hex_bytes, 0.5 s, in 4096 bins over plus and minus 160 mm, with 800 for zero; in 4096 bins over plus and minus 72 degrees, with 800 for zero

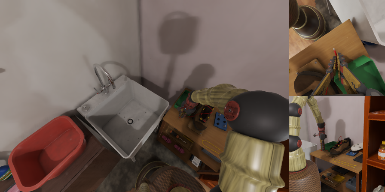R 313 795 370, 0 100 1, -36 -1 93, 2. Base. Head 39 54. Camera 841, 0 81 58, 100 0 0

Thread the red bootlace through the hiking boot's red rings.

5D0A985367FF803510FFB800800800800800
